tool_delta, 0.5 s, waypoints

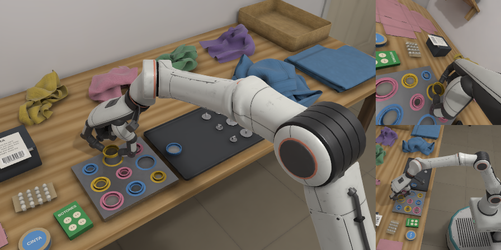R -197 710 704, 0 100 -1, -95 0 30, 23, tips 24 36 155, 24 98 156, 9 64 89, -14 61 80, -31 60 72. Camera 1529, 1 65 76, 100 -2 0

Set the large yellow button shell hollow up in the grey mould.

R498499522500500500485t500504499i500496499m500500500r500500500l500500500
